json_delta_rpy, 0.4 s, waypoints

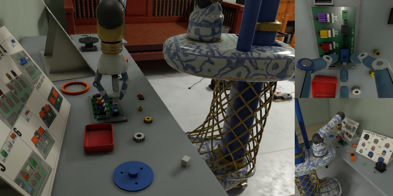R 393 385 59, 0 -1 -100, -97 23 0, 31, tips 0 -23 146, 20 12 146, -20 12 146. Base. Camera 290 1082 427, 0 -89 -46, -100 -1 3

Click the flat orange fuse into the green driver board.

{"arm": {"position": {"x": -5.2, "y": -5.4, "z": 3.7}, "rotation": {"roll": 1.7, "pitch": -1.3, "yaw": -3.0}, "grip": 0.18, "thumb": {"thumb_x": 0.0, "thumb_y": 1.8, "thumb_z": 0.0}, "index": {"index_x": -1.6, "index_y": -1.0, "index_z": 0.0}, "middle": {"middle_x": 1.4, "middle_y": -1.8, "middle_z": 0.0}}}
